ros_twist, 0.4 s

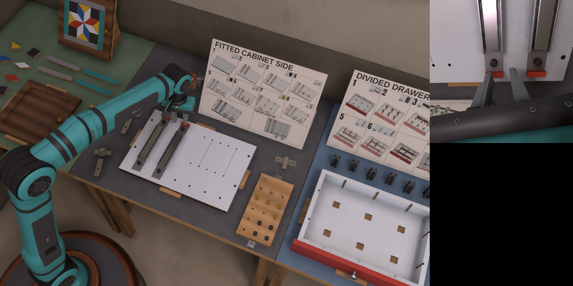R 632 -350 58, -5 -1 -100, 1 100 -1, 28. Camera -249 -678 1425, 51 11 -85, 21 -98 -1

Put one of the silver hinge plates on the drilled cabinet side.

twist: {linear: {x: 0.054, y: 0.023, z: 0.004}, angular: {x: -0.10, y: 0.29, z: 1.24}}
gripper: {position: 0.028}
